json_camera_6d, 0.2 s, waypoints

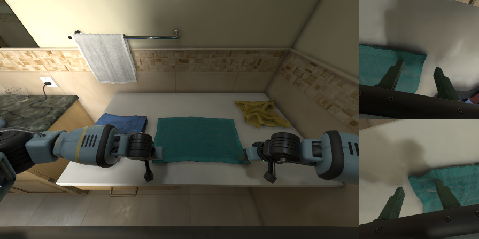R 314 176 547, 0 44 90, -100 0 0, 60. L -121 173 553, 0 43 90, -100 0 0, 60. Base. Head 0 46. Camera 1331, 0 -70 -72
{"right": {"position": [0.314, 0.176, 0.547], "rotation": [0.001, 0.896, -0.444, -1.000, -0.002, -0.004], "gripper": 0.060}, "left": {"position": [-0.121, 0.173, 0.553], "rotation": [-0.001, 0.902, -0.431, -1.000, -0.002, -0.002], "gripper": 0.060}, "base": [0.000, 0.000, 0.000], "head": [0.001, 0.798]}

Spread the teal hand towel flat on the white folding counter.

{"right": {"position": [0.314, 0.169, 0.540], "rotation": [0.001, 0.896, -0.444, -1.000, -0.001, -0.004], "gripper": 0.060}, "left": {"position": [-0.122, 0.166, 0.547], "rotation": [-0.001, 0.903, -0.430, -1.000, -0.003, -0.003], "gripper": 0.060}, "base": [0.000, 0.000, 0.000], "head": [0.001, 0.798]}
